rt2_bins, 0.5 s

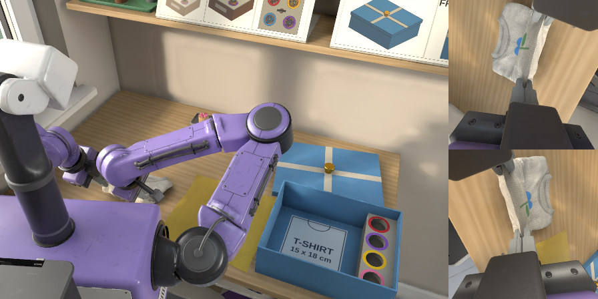R 364 -48 72, 47 -2 -88, 83 -33 45, 5. L 400 65 72, 39 -26 -88, -87 21 -45, 5. Base. Camera -364 -311 841, 77 4 -64, 7 -100 1

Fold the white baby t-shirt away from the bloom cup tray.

0 117 132 112 131 137 129 255 117 132 112 131 136 127 255 128 128 128
